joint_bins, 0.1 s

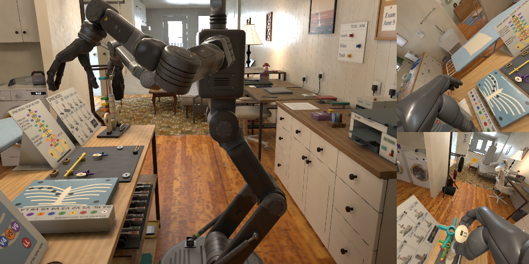R joints 58 16 27 70 -40 -89 58, 535 -592 1100, 38 -5 -92, -12 -99 0, 36, tips 15 20 124, 24 71 125, 6 72 125, -10 43 56, -22 42 51. L joints 71 70 -46 114 71 -91 36, 419 348 1171, -1 3 -100, -100 0 1, 96, tips 15 12 123, 21 -106 124, 4 -106 125, -13 -107 122, -28 -104 102. Torso joints 367. Base. Camera 84 1336 1297, -3 -96 -27, -100 3 -2

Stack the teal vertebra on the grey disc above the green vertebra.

126 128 129 128 129 129 128 57 128 128 128 128 128 128 128 128 128 128 128 128 128 128 128 128 128 128 128 128 128 128 255 128 128 128 128 128 128 128 128 128 128 128 128 128 128 128 128 128 128 128
